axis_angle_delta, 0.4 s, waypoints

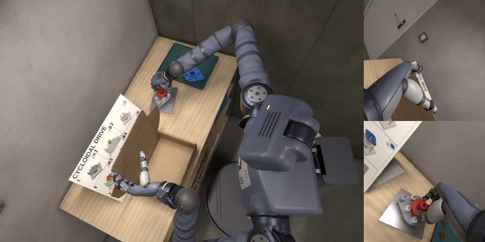R 483 -468 104, 4 0 -100, 98 -18 4, 15, tips 15 27 124, 15 68 125, 7 45 63, -10 43 56, -22 41 52. L 491 7 448, 54 -84 -5, -80 -53 27, 96, tips 15 12 123, 21 -106 124, 4 -106 125, -13 -107 122, -28 -104 102. Base. Camera 232 179 1198, 11 -39 -91, -99 -3 -11

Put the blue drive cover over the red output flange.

right position: -1.0 -1.0 2.6; rotation: 0.01 0.01 -1.00 2.5; gripper: 1.6; thumb: 0.0 -0.2 0.0; index: 0.0 0.1 0.0; middle: 0.0 -0.2 0.8; ring: 0.0 -0.3 0.7; little: 0.1 -0.2 0.6
left position: 0.0 0.0 0.0
base: 0.0 0.0 0.0
